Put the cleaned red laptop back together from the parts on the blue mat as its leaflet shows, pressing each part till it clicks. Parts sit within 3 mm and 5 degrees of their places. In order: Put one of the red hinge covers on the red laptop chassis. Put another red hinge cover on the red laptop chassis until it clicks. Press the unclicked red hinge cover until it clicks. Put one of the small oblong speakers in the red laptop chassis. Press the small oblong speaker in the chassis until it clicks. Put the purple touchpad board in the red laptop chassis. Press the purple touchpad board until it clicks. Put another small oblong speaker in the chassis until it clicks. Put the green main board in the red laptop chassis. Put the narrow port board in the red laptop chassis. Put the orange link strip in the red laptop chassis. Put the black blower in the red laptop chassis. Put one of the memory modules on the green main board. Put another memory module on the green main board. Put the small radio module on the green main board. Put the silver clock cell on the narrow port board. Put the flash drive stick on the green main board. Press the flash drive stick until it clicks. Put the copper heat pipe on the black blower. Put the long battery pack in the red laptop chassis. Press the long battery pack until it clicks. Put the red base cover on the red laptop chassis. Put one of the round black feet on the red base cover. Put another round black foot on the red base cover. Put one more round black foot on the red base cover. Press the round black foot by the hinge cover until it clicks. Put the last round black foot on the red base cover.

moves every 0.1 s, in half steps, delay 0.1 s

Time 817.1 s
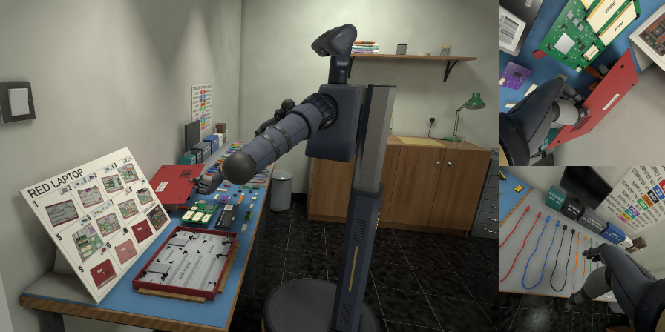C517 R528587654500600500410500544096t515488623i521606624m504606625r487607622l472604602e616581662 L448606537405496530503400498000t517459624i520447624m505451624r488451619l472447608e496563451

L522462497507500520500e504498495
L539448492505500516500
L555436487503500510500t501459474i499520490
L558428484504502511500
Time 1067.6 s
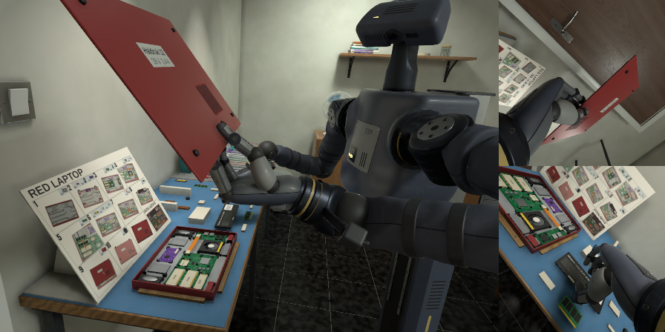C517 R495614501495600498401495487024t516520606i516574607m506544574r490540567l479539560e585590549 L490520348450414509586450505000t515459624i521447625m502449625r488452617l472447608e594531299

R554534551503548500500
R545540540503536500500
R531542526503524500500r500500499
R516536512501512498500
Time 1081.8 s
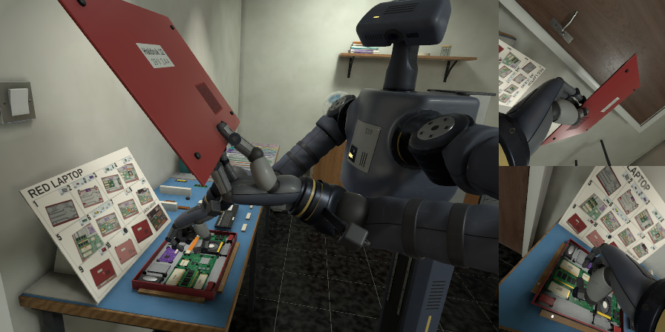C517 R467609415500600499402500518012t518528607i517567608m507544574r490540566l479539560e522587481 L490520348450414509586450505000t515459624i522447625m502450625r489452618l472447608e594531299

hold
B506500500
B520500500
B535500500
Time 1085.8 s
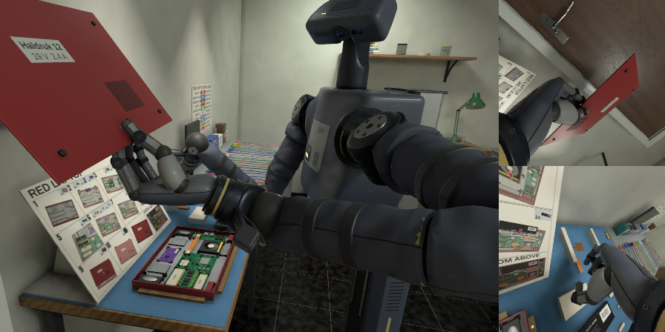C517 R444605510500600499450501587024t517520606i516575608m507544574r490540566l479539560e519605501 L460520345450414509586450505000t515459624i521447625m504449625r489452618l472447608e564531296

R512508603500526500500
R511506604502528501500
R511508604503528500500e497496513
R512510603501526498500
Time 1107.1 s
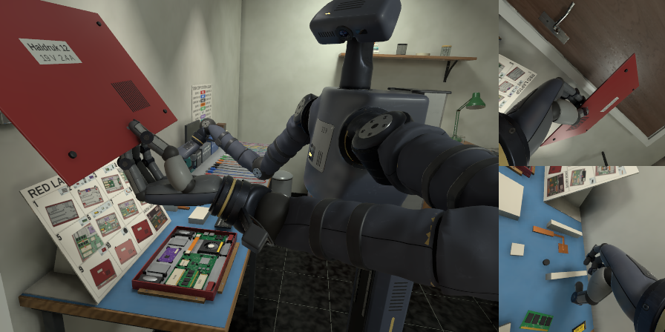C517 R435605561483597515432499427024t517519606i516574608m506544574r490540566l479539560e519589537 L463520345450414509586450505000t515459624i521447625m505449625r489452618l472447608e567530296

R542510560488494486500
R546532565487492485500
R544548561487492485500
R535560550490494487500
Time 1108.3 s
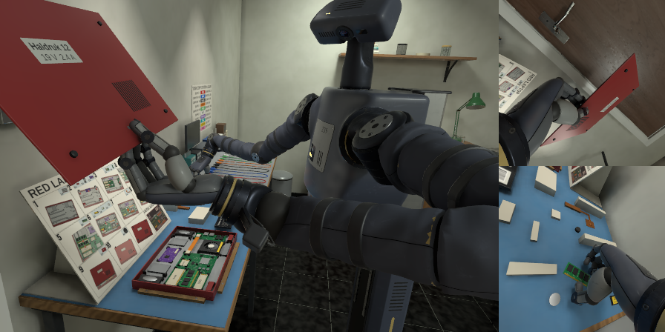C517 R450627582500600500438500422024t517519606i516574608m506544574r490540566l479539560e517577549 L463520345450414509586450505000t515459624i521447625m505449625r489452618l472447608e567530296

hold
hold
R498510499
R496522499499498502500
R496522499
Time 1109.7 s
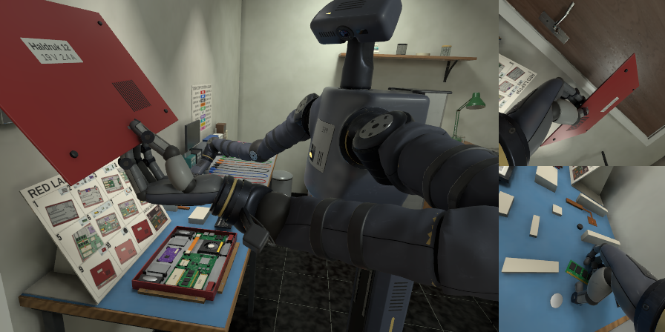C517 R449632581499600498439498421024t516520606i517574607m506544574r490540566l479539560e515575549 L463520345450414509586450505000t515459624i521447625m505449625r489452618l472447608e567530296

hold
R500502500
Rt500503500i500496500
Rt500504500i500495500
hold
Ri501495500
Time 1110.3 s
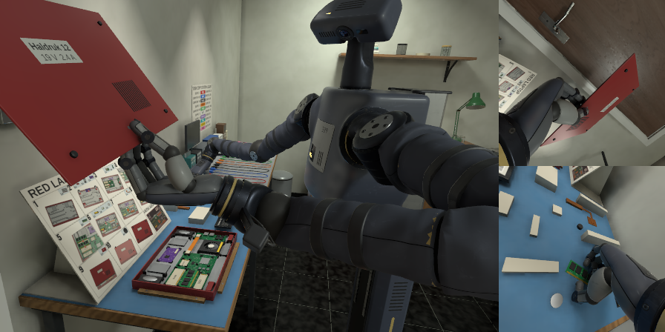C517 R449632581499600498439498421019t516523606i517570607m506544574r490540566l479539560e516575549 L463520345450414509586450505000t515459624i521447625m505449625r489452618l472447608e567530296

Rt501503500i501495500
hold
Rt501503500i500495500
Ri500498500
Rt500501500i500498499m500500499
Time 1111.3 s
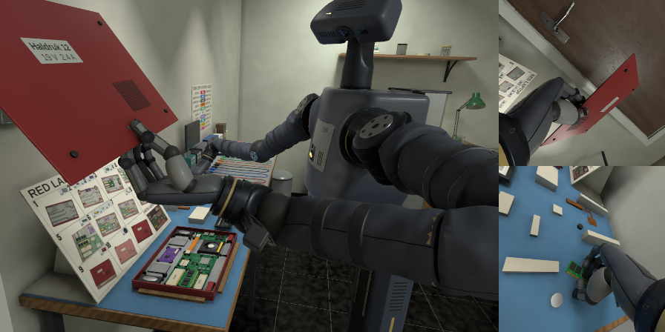C517 R449632582499600498439498421014t517526607i517566608m506544571r490540563l479539557e516575549 L463520345450414509586450505000t515459624i521447625m505449625r489452618l472447608e567530296

Rm500500497r500500497l500500498
R500500500m500500497r500501497l500500498
R500490500
R501478496500502500500t500504498m500500497r500501497l500501498
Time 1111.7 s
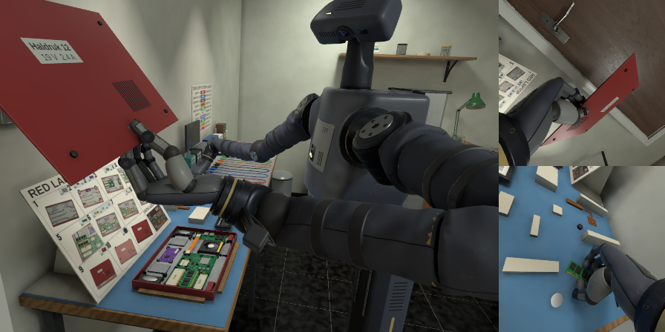C517 R449632582499600498439498421014t517526607i517566608m506544567r490541560l479539554e516575549 L463520345450414509586450505000t515459624i521447625m505449625r489452618l472447608e567530296

R500468480500504500500
R501464456500508500500
R502466428500514500500m500501498r500501499l500501499
R503472407498518499500e537572442
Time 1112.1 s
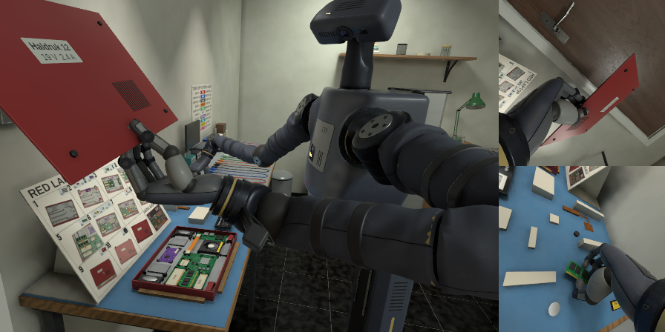C517 R450625577499600499436498423014t517526607i517566608m506544564r490541557l479540552e520581546 L463520346450414509586450505000t515459624i521447625m505449625r489452618l472447608e567530296

R503478397498518499500
R503482394500518500500
R503486394500520500500
R503488394497520500500
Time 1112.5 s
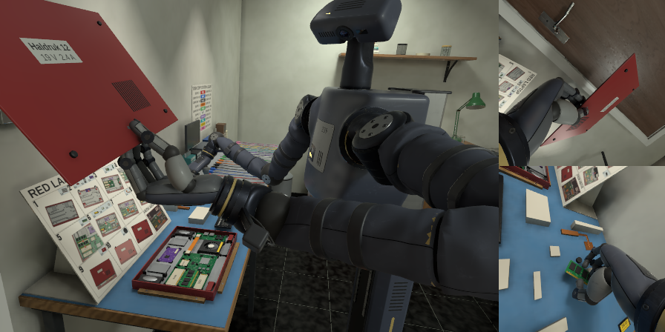C517 R451620552499600500425499434015t517526607i517566608m506545563r490542556l478541551e531599530 L463520345450414509586450505000t515459624i521447625m505449625r489452618l472447608e567530296

R501490393497520500500e517540428
R501492393498520499500e514536425
R501492393500518500500e516530427
R503492394500518500500e525522444
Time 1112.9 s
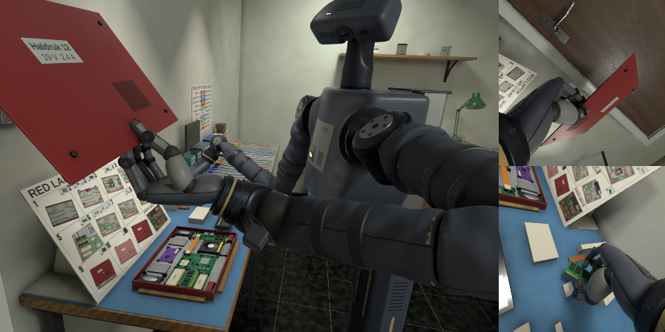C517 R453618528499600499415499447015t517526607i517566608m506545563r490542556l478541551e535607514 L463520345450414509586450505000t515459624i521447625m505449625r489452618l472447608e567531296

R503494394498520499500e537512475
R503496394498520499500e537508485
R503496394498520499500e530506490
R504498392498520499500e521504496
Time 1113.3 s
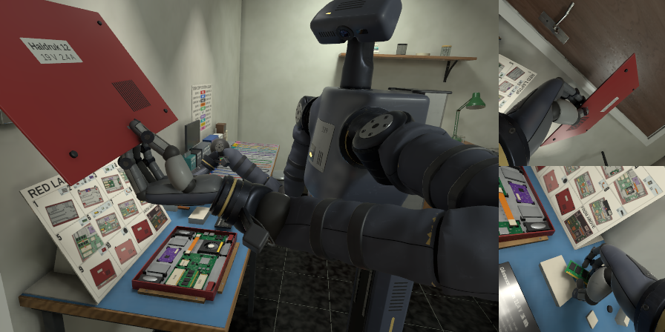C517 R454616505499600499408499460015t517526607i517566608m506545563r490542556l478541551e543609509 L463520346450414509586450505000t515459624i521447625m505449625r489452618l472447608e567530296

R504498392500518500500e510504493 Lt504462477i498521489m500512493r500501500
R501498393500518500500e498502496
R501498393497520500500e487502487
R503500394497520500500e477500485 Li498520490m496511494r500502499
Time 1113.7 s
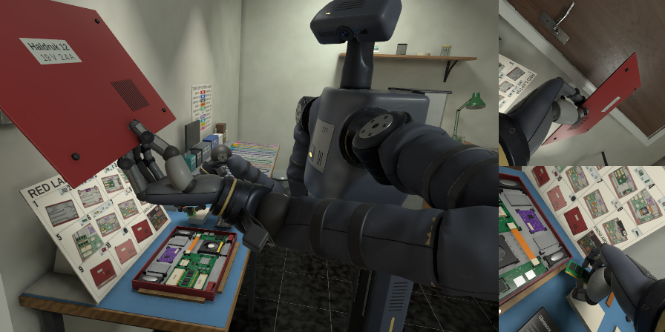C517 R455616484499600500404500472015t517526607i517566608m506545563r490542556l478541551e543609508 L463520345450414509586450505000t517459624i522447625m509449625r489451618l472447608e567530296

R504500392498520499500e466498489
R503502394500520500500e454494488
R501502393500520500500e445492480 Li499523488m502513493
R503504391498518499500e438488473
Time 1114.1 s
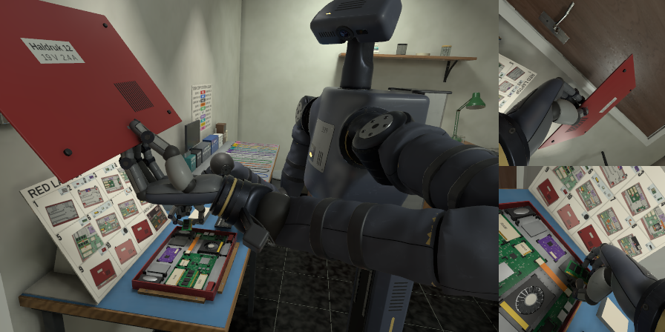C517 R457616457499600500401499490015t517526607i517566608m506545563r490542556l478541551e533608503 L463520345450414509586450505000t515459624i520446625m502449625r488452618l472447608e567530296

R504506392498518499500e436486461
R503506394498520499500e454490435 Li498522489m498512494
R502508398498520499500e474494412
R504510402498518499500e484494412
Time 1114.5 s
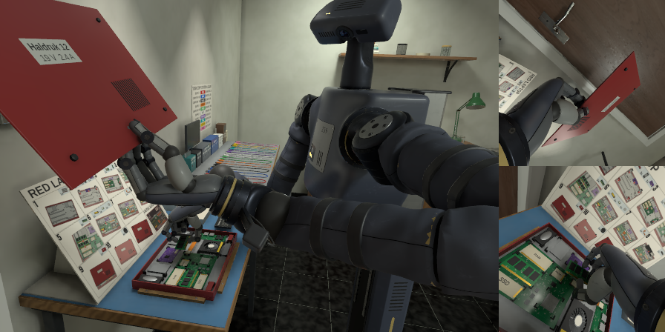C517 R458618434500600500400500505015t517526607i517566608m506545563r490542556l478541551e523606489 L463520345450414509586450505000t516459624i522446625m503449625r488452618l472447608e567530296

R504512415500514500500e475488438 Lt503462477i497521489m504512493
R501516436499510502500e466482466
R500520464499506502500e474486491
R503522487498504499500e488494503
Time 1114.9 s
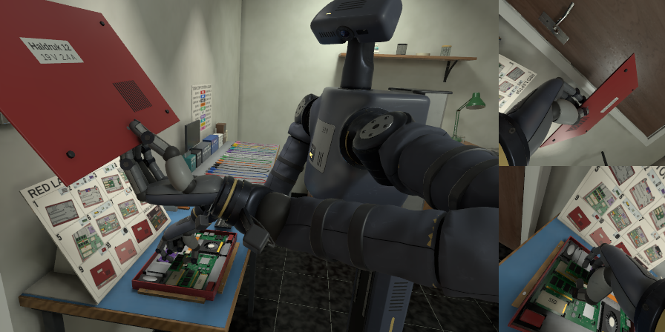C517 R459620418500600500401500514015t517526607i517566608m506545563r490542556l478541551e519604480 L463520345450414509586450505000t516459624i522447625m502450625r488452618l472447608e567531296

R501514498
hold
Lt502462477m504513492
hold
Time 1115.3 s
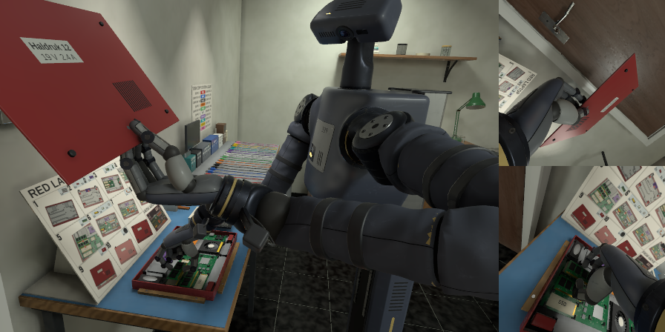C517 R459623416500600499401500516015t517526607i517566608m506545563r490542556l478541551e517603481 L463520345450414509586450505000t516459624i523447625m502450625r488452618l472447608e567530296

hold
R502490501e492496501
R502484501e484492505
R500496500e484492508
R500512500e490496510
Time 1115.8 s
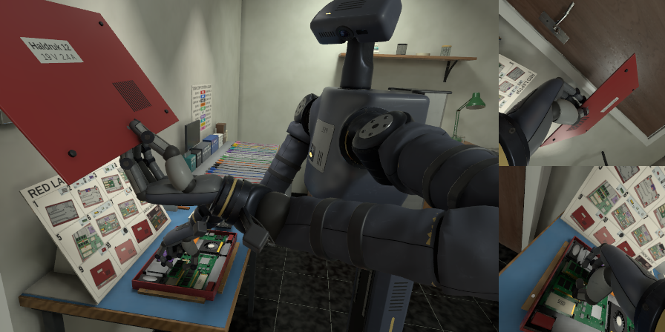C517 R459621416500600499401500516015t517526607i517566608m506545563r490542556l478541551e515602482 L463520345450414509586450505000t516459624i523447625m502450625r488452618l472447608e567530296

R500512500
hold
hold
Rt498504498r499501499l500501499
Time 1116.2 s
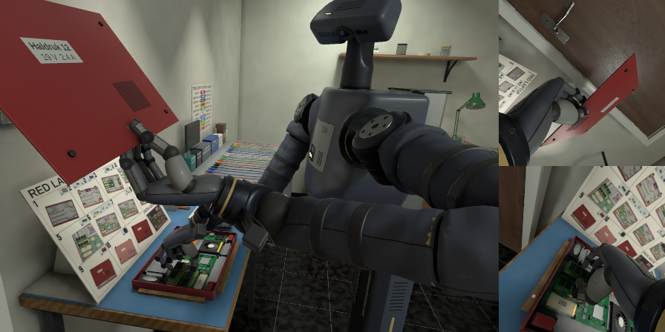C517 R459623416500600499401500516015t517526607i517566608m506545563r490542556l478541551e514602483 L463520345450414509586450505000t516459624i523447625m502450625r488452618l472447608e567530296

hold
hold
R497504500502500504500
R493508502504500505500
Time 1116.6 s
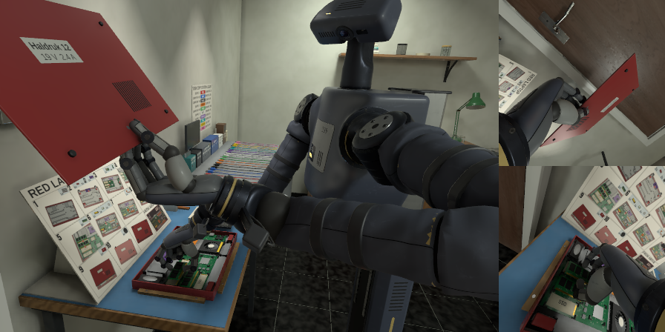C517 R459623416500600499401500516014t516526607i517566608m506545563r489543556l478542551e514602483 L463520345450414509586450505000t516459624i523447625m502450625r488452618l472447608e567530296

R493510502502500504500
R494510501502500504500
R497512500
R500510500
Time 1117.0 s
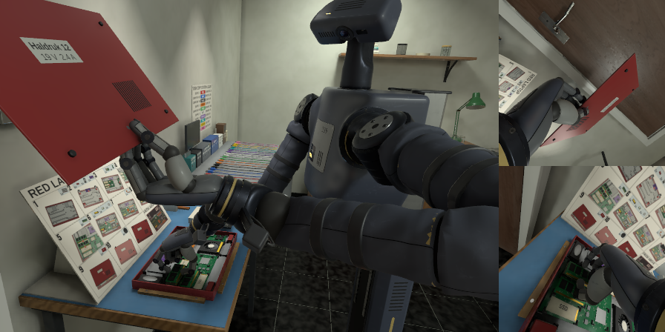C517 R458626416496600501401496516014t515526607i517566608m506545563r489543556l478542551e515602483 L463520345450414509586450505000t516459624i523447625m502450625r488452618l472447608e567530296

hold
hold
R500500500t501504498
Lt501462477m503514492
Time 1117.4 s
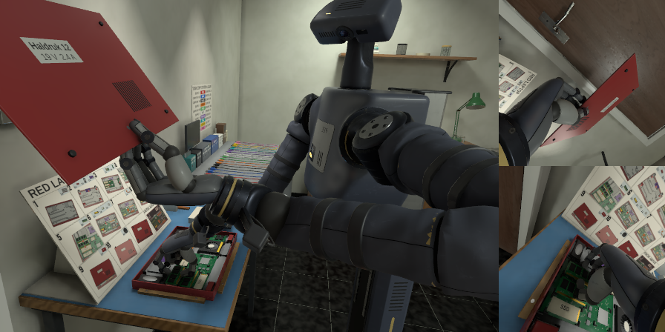C517 R458627416496600501401496516014t516526607i517566608m506545563r489543556l478542551e515602483 L463520345450414509586450505000t516459624i523447625m502450625r488452618l472447608e567530296

hold
hold
Rt500502499i501497499 Lm501512493
Rt499500500i500499500
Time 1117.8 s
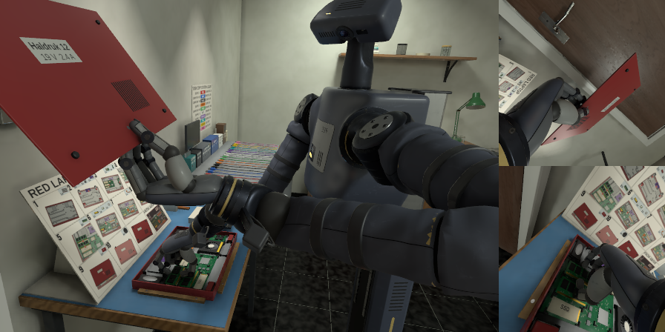C517 R458627416496600501401496516014t516526607i518566608m506545563r489543556l478542551e515602483 L463520345450414509586450505000t516459624i523447625m505449625r488452618l472447608e567530296

Rt500498500i500502500 Lm500511494
Rt499497500i499503500 Lm498509495
Rt500495500i499506500m500500501r500499501l500500501
Rt500497500m500499505r500498504l500498504 Lm500512493
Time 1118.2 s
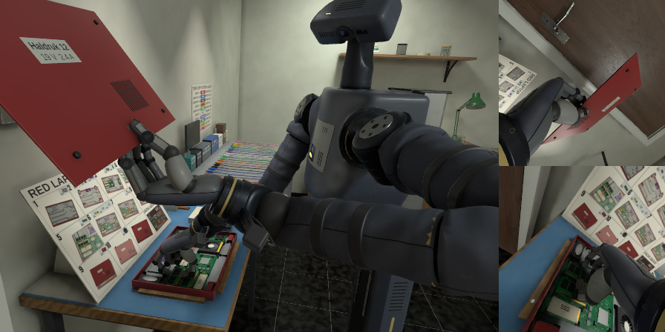C517 R458627416496600501401496516019t516523607i517570608m506545563r490543556l478542551e515602483 L463520345450414509586450505000t516459624i523447625m503449625r488451618l472447608e567530296

Ri500503499m500500506l501497504 Lm502514492
Rm500500506r500499507l501499503 Lm503515491
R500496500m500500506l501498503
R500488500t501500499m500499505r500499504l501498503
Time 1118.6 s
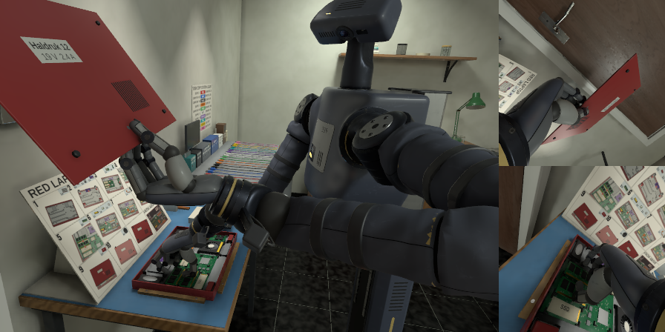C517 R458627416496600501401496516022t516521607i517572607m506544571r490541563l478540555e515602483 L463520345450414509586450505000t516459624i523447625m503449625r488452618l472447608e567530296

R500486500r500500502l501499503 Lm502514492
Rr500500502
Rm500500501
R500500503l500500501
hold
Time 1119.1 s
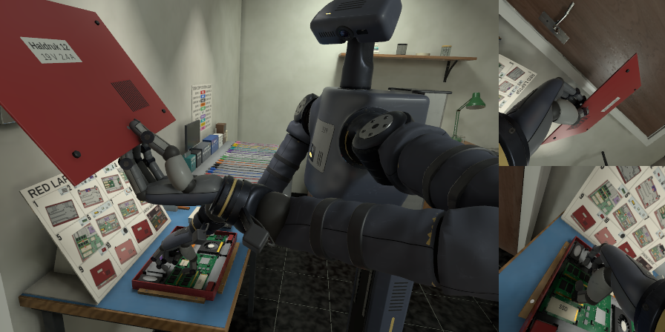C517 R458625416496600501401496516021t517521606i517572607m506544574r490540566l479538558e514602483 L463520345450414509586450505000t516459624i523447625m504449625r488451618l472447608e567530296

R500500500498500499500t500505500i500495500l500501501
R500500500
R500500500500500497500i500495500
R500500500500500497500i501495500
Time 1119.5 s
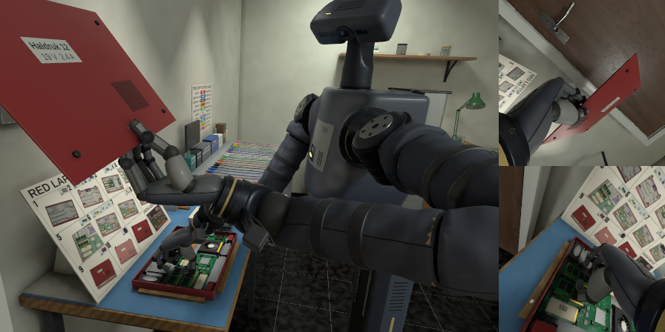C517 R458625416497600501401497516015t517525606i517568608m506544574r490540566l478539559e514602483 L463520345450414509586450505000t516459624i523447625m504449625r488451618l472447608e567530296

R500498500t501501500i501495500
R500500503498500499500t501502500i501495500
Rt500503500i500495500
R500500500500500497500t500504500i500495500
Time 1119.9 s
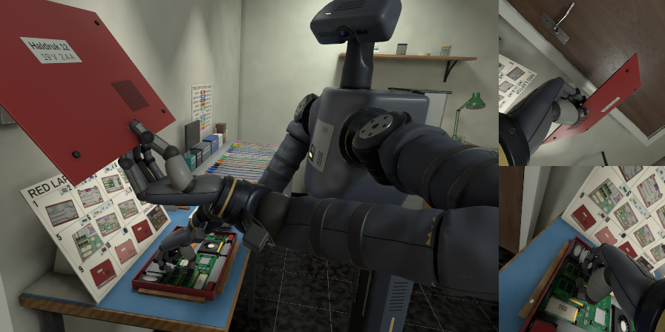C517 R458625416499600500401499516010t518528606i518562608m506544574r490540566l479539559e514602483 L463520345450414509586450505000t516459624i523447625m504449625r488451618l472447608e567530296

Rt500504500i500495500
Rt500504500i500495500
R499504502t500503500i500495500
R500510503t500503500i500495500
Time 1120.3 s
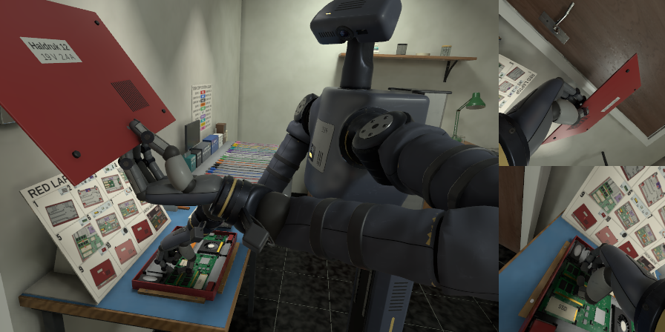C517 R458625416500600500401500516002t517532606i518557608m506544574r490540566l479539559e514602482 L463520345450414509586450505000t516459624i523447625m504449625r488451618l472447608e567530296

R502512501t500504500i501495500
R500512500t500504500
R500512500t500504500
R503514500t500503500 Li496521489r500503498
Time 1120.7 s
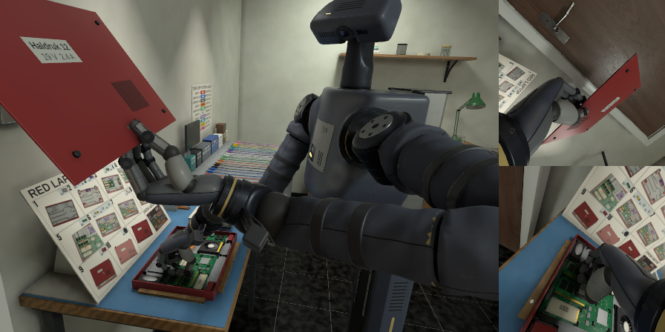C517 R457627416499600500401499516000t517537606i520551607m506544574r490540566l479539559e515602483 L463520345450414509586450505000t516459624i523447625m504449625r488451618l472447608e567530296

R504516498t500504500
R503520500
R503520500t500504501
hold
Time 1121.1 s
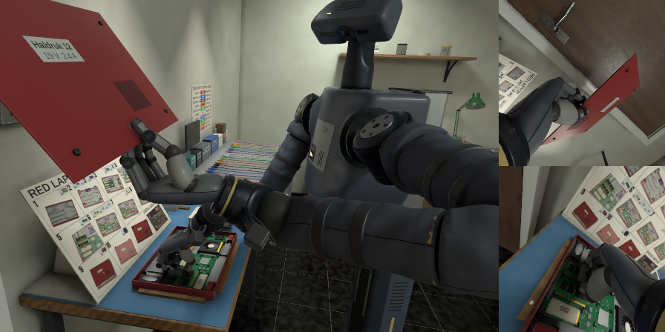C517 R457627416498600499401499516000t517539606i520551607m506544574r490540566l479539559e515602483 L463519346450414509587450505000t516459624i523447625m504449625r488452617l472447608e567530296

Rt500501500i499501501
Rt501508495i501492496m500500498r500500499l500500499
Rt503517488i503484489m500500497r500500497l501500497
R503508500t503514490i502487491r500500498l501500498
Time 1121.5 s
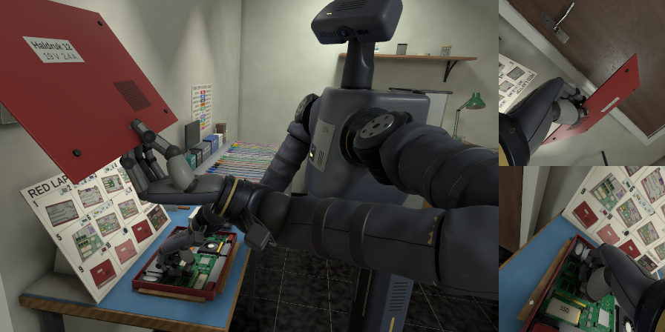C517 R457628416498600499401498517000t517541605i521550606m506544573r490540565l478539558e515603483 L463520346450414509586450505000t516459624i523447625m504449625r488452617l472447608e567531296

R504490498501498496500t502503498i500497496m500499500l501500500
R503470500t501491501i498510501m500500502r500500502l500500502e487492497
R500452500t501486503i498516502e481488495
R500454503r500500502
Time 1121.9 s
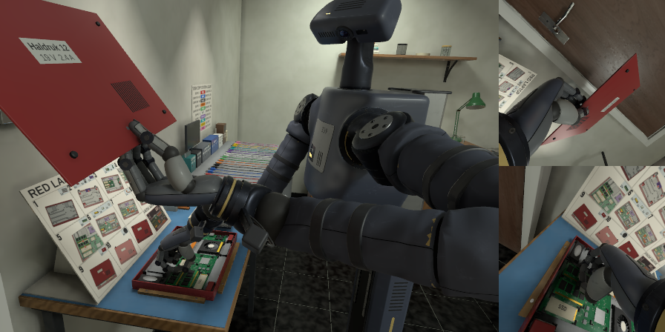C517 R458623416500600500401500516000t518537605i520555606m506543573r490540565l479539558e514602483 L463520345450414509586450505000t516459624i523447625m504449625r488452617l472447608e567531296

R502466501t499493501i498508501m500500501l500500501
R500480500t500498499i499502500 Li497522488r501502499
hold
hold
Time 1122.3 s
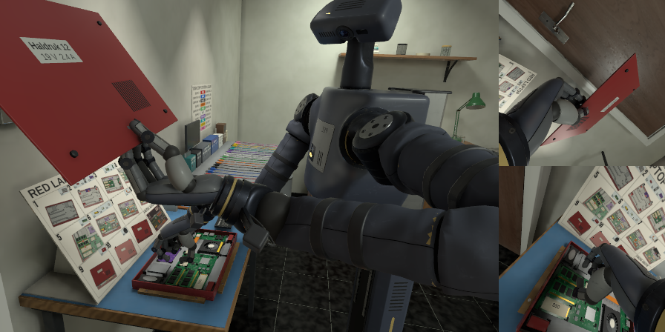C517 R458617416500600500401500516012t517528606i517567608m506543574r490540566l478539560e512600481 L463520345450414509586450505000t516459624i521447625m504450625r488452617l472447608e567530296

hold
B496500500
B483500500
B468500500
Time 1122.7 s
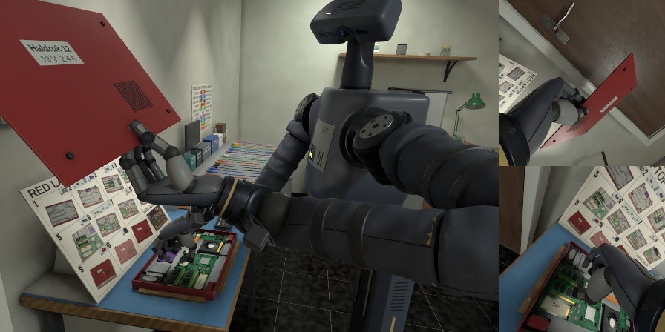C517 R459617416501600500401501516012t518528606i517567608m506543574r490540566l478539560e512600481 L463520345449414509586450505000t516459624i520447625m504450625r489452617l472447608e567530296

B461500500
B464500500
B477500500
hold
